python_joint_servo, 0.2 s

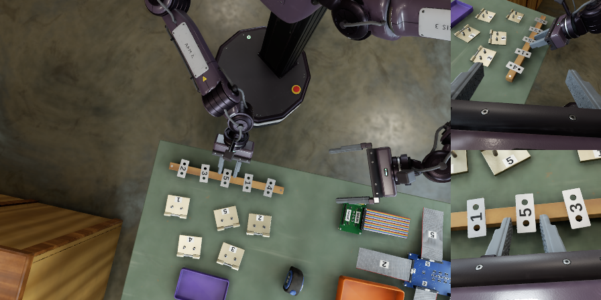R joints 59 -14 -87 67 -35 -52 -83, 482 290 882, 55 39 -74, 59 -81 0, 36. L joints 5 138 -91 116 64 43 -84, 290 478 1068, 71 -50 -50, -56 -83 5, 110. Torso joints 747. Camera 504 310 1829, -6 -8 -100, -76 65 0
right.servo_j([1.025, -0.239, -1.518, 1.170, -0.613, -0.902, -1.454])
right.gripper.move(0.036)
left.servo_j([0.092, 2.404, -1.586, 2.023, 1.114, 0.746, -1.467])
left.gripper.move(0.110)
torso.move(0.747)

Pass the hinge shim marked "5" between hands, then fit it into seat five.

right.servo_j([1.025, -0.237, -1.518, 1.173, -0.615, -0.903, -1.454])
right.gripper.move(0.032)
